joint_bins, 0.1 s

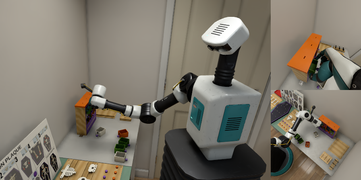R joints 27 31 79 -13 -89 104, 511 -575 202, 43 -13 -89, -30 -96 0, 35, tips 14 12 124, 14 81 126, 7 44 67, -10 41 59, -22 40 54. Torso joints 415. Base. Camera 447 611 831, -18 -90 -39, -98 18 5

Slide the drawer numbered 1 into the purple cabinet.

124 129 132 129 127 130 91 128 128 128 128 128 128 128 128 130 128 128 128 129 127 132 128 128 128 128
